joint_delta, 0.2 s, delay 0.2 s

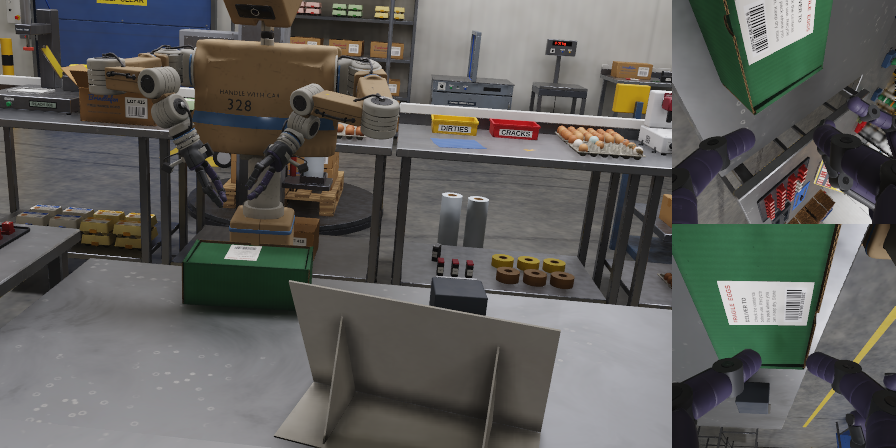R joints 90 22 -88 83 -65 13 -26, 441 -57 228, 0 50 -87, -100 0 0, 31, tips 0 -24 146, 0 23 147. L joints 77 13 -87 134 -84 -58 10, 350 5 230, 57 -50 -65, 75 0 66, 40, tips 0 29 146, 0 -28 147. Torso joints 579. Base. Camera 2075 226 693, -95 0 -30, -2 100 6

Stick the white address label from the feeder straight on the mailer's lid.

R479441470395529509452491t500504500i500495500 L499500500500501500499499t500500500i500500500 B500500500
